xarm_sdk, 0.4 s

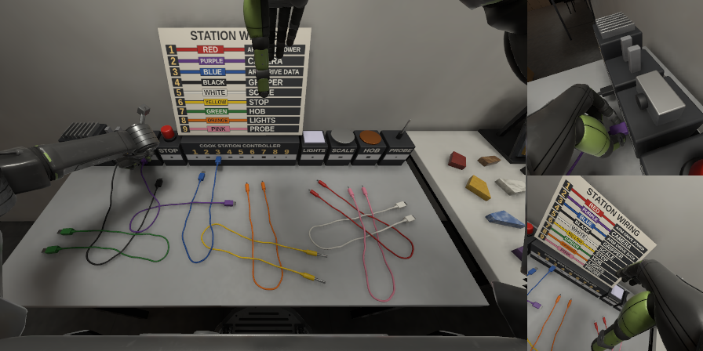R 425 1 1265, 0 0 -100, 100 0 0, 96, tips 15 -12 123, 21 106 124, 4 106 125, -13 107 122, -28 104 102. L 597 423 880, 42 1 -91, 4 -100 1, 5, tips 13 -31 124, 16 -57 125, 7 -45 63, -10 -43 56, -22 -42 51. Base. Head 0 51. Camera 95 0 1413, 62 0 -78, 0 -100 0
right.set_servo_cartesian([425.4, 0.5, 1265.0, -180.0, 0.0, 90.0])
right.set_gripper_position(850)
right.move_thumb(15.0, -12.0, 123.1)
right.move_index(21.1, 105.7, 124.2)
right.move_middle(4.0, 106.3, 125.3)
right.move_ring(-12.5, 106.7, 121.6)
right.move_little(-28.1, 104.4, 102.2)
left.set_servo_cartesian([597.1, 422.9, 879.6, 179.5, -25.1, 2.8])
left.set_gripper_position(44)
left.move_thumb(12.7, -31.2, 124.2)
left.move_index(15.9, -57.4, 124.6)
left.move_middle(6.6, -44.9, 63.0)
left.move_ring(-10.2, -42.6, 55.8)
left.move_little(-21.8, -41.5, 50.7)
base.move(0.0, 0.0, 0.0)
head.move(0.1, 51.4)

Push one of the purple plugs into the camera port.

right.set_servo_cartesian([427.9, 2.1, 1264.2, -179.9, 0.0, 90.0])
left.set_servo_cartesian([593.2, 424.8, 877.6, 179.8, -25.3, -2.6])
left.set_gripper_position(0)
left.move_thumb(17.9, -62.1, 111.2)
left.move_index(21.8, -30.8, 110.9)
left.move_middle(6.6, -45.0, 63.1)
left.move_ring(-10.3, -42.8, 55.5)
left.move_little(-21.1, -40.6, 51.3)
base.move(0.2, 0.0, -0.1)
